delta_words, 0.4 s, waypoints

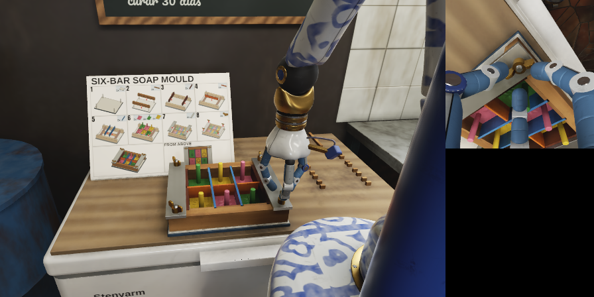R 133 373 532, -1 100 0, -88 -1 -47, 26, tips 0 -22 147, 18 11 147, -18 10 146. Base. Camera 1336, 0 46 89, 100 -1 0

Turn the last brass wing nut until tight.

R left 1 near 2 ccw 52 close 1t500500500i500500500m500500500 B500500500
